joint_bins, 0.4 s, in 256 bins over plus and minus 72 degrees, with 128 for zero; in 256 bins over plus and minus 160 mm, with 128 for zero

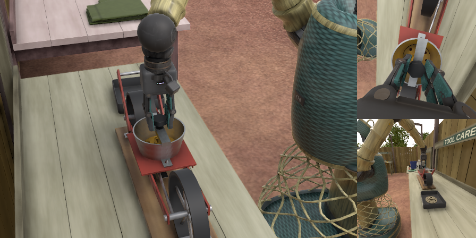R joints 143 1 47 94 -31 -63 146, 671 145 220, 0 0 -100, 100 -2 0, 34. Torso joints 437. Camera 857 1092 861, -20 -81 -55, -97 24 0

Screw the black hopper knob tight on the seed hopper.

117 136 142 127 110 119 66 112 128
